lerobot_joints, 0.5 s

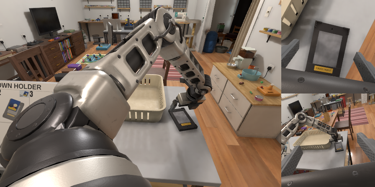R joints 60 35 -4 119 -75 78 0, 374 -107 515, 24 96 -15, 97 -25 -5, 110. L joints -67 144 17 77 -81 47 108, 518 467 77, 12 43 -90, 96 -27 0, 110. Torso joints 428. Base. Head 63 33. Camera 80 79 521, 38 74 -55, 89 -46 0
{"right_j1.pos": 59.7, "right_j2.pos": 35.3, "right_j3.pos": -4.2, "right_j4.pos": 119.1, "right_j5.pos": -74.8, "right_j6.pos": 77.6, "right_j7.pos": 0.5, "right_grip.pos": 100, "left_j1.pos": -66.7, "left_j2.pos": 143.9, "left_j3.pos": 17.0, "left_j4.pos": 76.7, "left_j5.pos": -81.4, "left_j6.pos": 46.9, "left_j7.pos": 108.2, "left_grip.pos": 100, "t1.pos": 428.0, "forward.pos": 0.0, "left.pos": 0.0, "turn_left.pos": 0.0, "pan.pos": 62.9, "tilt.pos": 33.3}

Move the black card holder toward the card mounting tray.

{"right_j1.pos": 59.9, "right_j2.pos": 35.3, "right_j3.pos": -4.3, "right_j4.pos": 119.0, "right_j5.pos": -74.8, "right_j6.pos": 77.6, "right_j7.pos": 0.6, "right_grip.pos": 100, "left_j1.pos": -66.4, "left_j2.pos": 146.8, "left_j3.pos": 12.9, "left_j4.pos": 76.7, "left_j5.pos": -77.7, "left_j6.pos": 43.7, "left_j7.pos": 108.0, "left_grip.pos": 100, "t1.pos": 427.3, "forward.pos": -0.2, "left.pos": 0.0, "turn_left.pos": 0.0, "pan.pos": 62.9, "tilt.pos": 33.2}
